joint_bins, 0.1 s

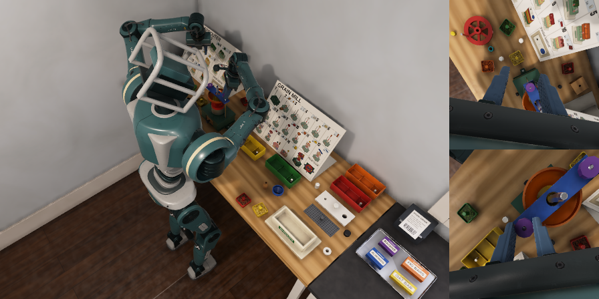R joints 86 -13 -84 54 -80 91 -82, 428 162 227, -26 15 -95, 51 86 0, 26. L joints 121 67 -101 113 -90 104 94, 427 356 363, 19 24 -95, 78 -62 0, 43. Torso joints 490. Base. Camera -333 -783 1371, 38 47 -79, 78 -63 0

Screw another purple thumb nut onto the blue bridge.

128 128 128 128 128 128 128 1 128 128 128 128 128 128 128 100 128 128 128 128
